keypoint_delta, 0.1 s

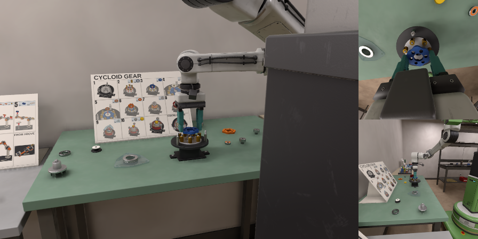R 34 281 885, 0 100 0, 97 0 24, 56. Base. Camera 389, 0 28 96, 100 1 0

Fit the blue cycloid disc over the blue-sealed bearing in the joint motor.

R500504500510501503490501498 B500500500
